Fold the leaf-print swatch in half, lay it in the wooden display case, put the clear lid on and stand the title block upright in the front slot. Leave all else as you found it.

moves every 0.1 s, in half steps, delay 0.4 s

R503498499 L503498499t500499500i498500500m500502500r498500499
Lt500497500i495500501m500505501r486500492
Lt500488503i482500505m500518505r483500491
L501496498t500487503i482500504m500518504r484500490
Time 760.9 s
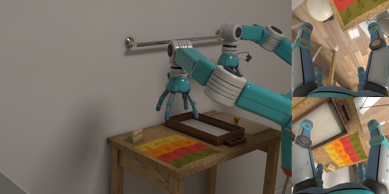C515 R584600694500600501450501413126t500427623i572500623m500572623r428500623e636559741 L530609619499600500551501586126t500573623i573500623m500427623r427500623e556568553

R501496498 Lt500487503i482500504m500518504r486500490
Lt500491501i482500502m500517502r493500494
Lt500493500i482500500m500514500r494500495
Lt500494500i482500500m500511500r494500495
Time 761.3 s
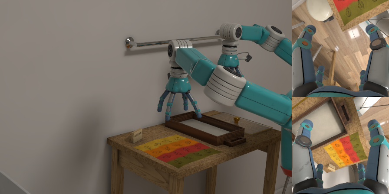C515 R584600694500600501450501413126t500427623i572500623m500572623r428500623e637559741 L530609619499600500551501586116t500566625i564500626m500436626r414500616e556568553

Lt500493499i482500498m500508499r494500495
Lt500493499i482500497m500507498r495500495
Lt500493498i483500496
Lt500493498i483500495m500505498r500500499
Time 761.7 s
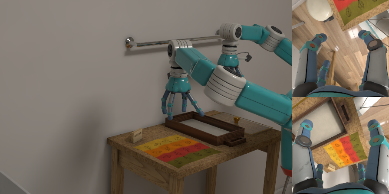C515 R584600694500600501450501413126t500427623i572500623m500572623r428500623e636559741 L530609619499600500551501586085t500554626i542500628m500456628r406500611e556568553

Lt500494498i484500494m500505498
Li484500493m500505498
Li485500492m500504498r499500499
Li486500491
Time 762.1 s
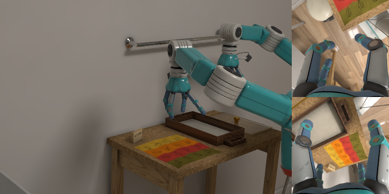C515 R584600694500600501450501413126t500427623i572500623m500572623r428500623e636559741 L530609619499600500551501586068t500545625i522500625m500464626r401500606e557568553

L503494499i486500490
Li487500490
L503496499i488500489
Li489500488
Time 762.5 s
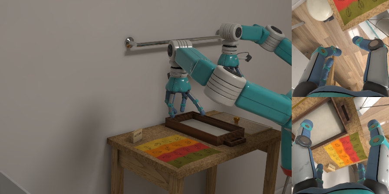C515 R584600694500600501450501413126t500427623i572500623m500572623r428500623e636559741 L530609619499600500551501586058t500540623i504500617m500469624r404500608e557568553

Li491500489
Rt500503499i508500496m500499499r501500499 Li494500491
Rt500510502i516500491m500489503r511500503 Li497500492
Rt500512504i516500491m500482505r518500505 Li498500494
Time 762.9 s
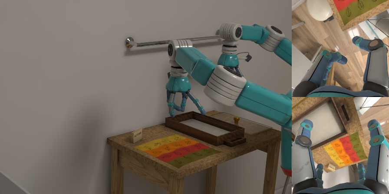C515 R584600694500600501450501413126t500427623i572500623m500572623r428500623e636559741 L530608619499600500551501586057t500540623i489500606m500470624r403500607e557568553

Rt500514503i516500489m500482504r518500504 Li499500494
Rt500511502i514500490m500482503r518500503 Li499500494
Rm500484501r518500501 Li500500495
Rt500506499m500486500r518500500 Li500500495
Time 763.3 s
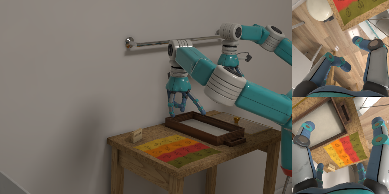C515 R584600694500600501450501413121t500433624i582500619m500567624r433500624e636559741 L530608619499600500551501586057t500540623i482500594m500470624r403500607e557568553

Rt500506499m500490499r518500499 Li500500495
Rt500506499i501500499m500492499r518500498 Li501500495
Rt500507499m500493498r517500497 Li501500495
Rt500507498m500494498r517500496 Li501500495
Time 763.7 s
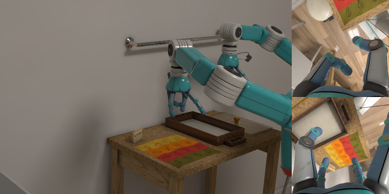C515 R584600694500600501450501413087t500446627i597500608m500547628r454500628e636559741 L530608619499600500551501586057t500540623i481500588m500470624r403500607e557568553

Rt500508498m500495498r517500495
Rt500505498m500495497r516500493
Rm500496498r516500493
Rr515500491
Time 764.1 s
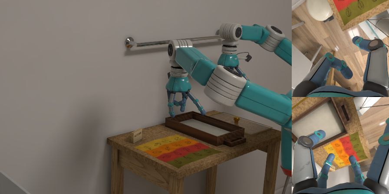C515 R584600694500600501450501413069t500454625i598500607m500537626r474500626e636559741 L530608619499600500551501586057t500540623i482500582m500470624r403500607e557568553

R503496499r514500491
R503494499r513500490
Rr512500489
Rr512500488
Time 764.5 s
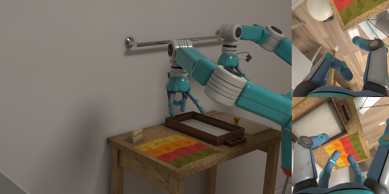C515 R584600694500600501450501413057t500460623i598500607m500531624r493500619e636559741 L530608619499600500551501586057t500540623i483500579m500470624r403500607e557568553

Rr511500488
Rr508500489
Rr505500491 B505500497
Rr503500493 B518500491
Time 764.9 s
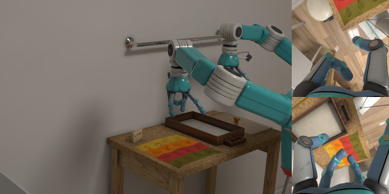C515 R584600694500600501450501413057t500460623i598500607m500531624r508500607e637558741 L530608619499600500551501586057t500540623i483500579m500470624r403500607e557568553

Rr501500494 B533499483
Rr501500494 B541499477
Rr500500494 B540499477
R506496497r500500494 B532499484
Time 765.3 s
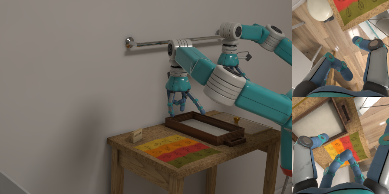C515 R583599694500600501450501414057t500460623i598500607m500531624r517500595e636558742 L529608619499600500551501586057t500540623i483500579m500470624r403500607e556568554

R507494495r500500495 B517498498
Rr499500495
Rr499500495
Rr499500495
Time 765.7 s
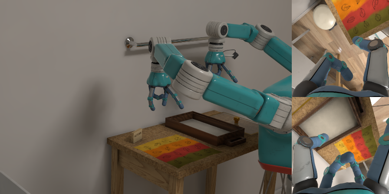C515 R572600710501600501443501418057t500460623i598500607m500531624r518500588e629559752 L512609639500600499557501582057t500540623i483500579m500470624r403500607e537568570

R498500504
hold
hold
hold
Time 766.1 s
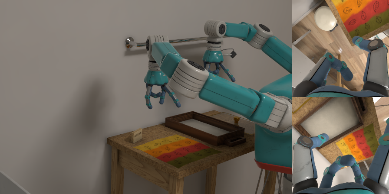C515 R571600710500600501444501417057t500460623i598500607m500531624r518500581e626558754 L511608639499600500557501582057t500540623i483500579m500470624r403500607e533568572

hold
R497504496500506500500 L502502501500506500500 B500500500
R498510492500514500500 L504506502500514500500
R495516488501524498500 L503514506501524498500
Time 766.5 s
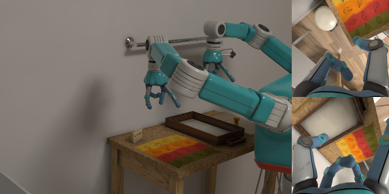C515 R570600710500600501444501417057t500460623i598500607m500531624r517500579e626558754 L511608639499600500556501583057t500540623i483500579m500470624r403500607e533568572

R491522486501530498500 L504520509501530498500
R488526484500532500500 L504522509501532498500
R490528485500534500500 L503520511501534498500
R491528484501534498500 L503520511501534498500
